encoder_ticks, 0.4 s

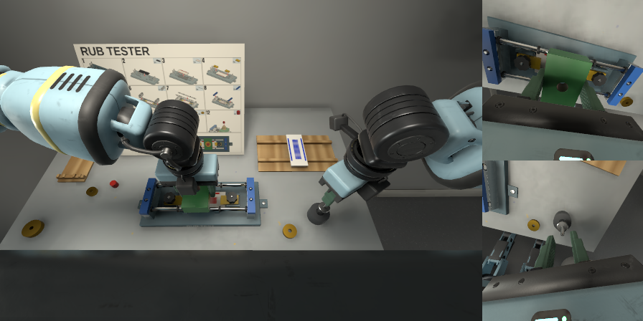R joints 100 51 -79 136 84 -97 54, 345 -195 127, 1 -1 -100, 50 -87 1, 28. L joints 119 31 -107 123 -94 75 -87, 375 102 80, 0 0 -100, 1 -100 0, 58. Torso joints 436. Base. Head 0 56. Camera 170 0 514, 56 0 -83, 0 -100 0
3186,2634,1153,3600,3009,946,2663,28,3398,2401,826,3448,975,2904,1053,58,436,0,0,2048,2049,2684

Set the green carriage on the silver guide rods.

3174,2639,1149,3596,2999,957,2648,28,3400,2401,825,3448,977,2904,1053,28,435,0,0,2048,2048,2684
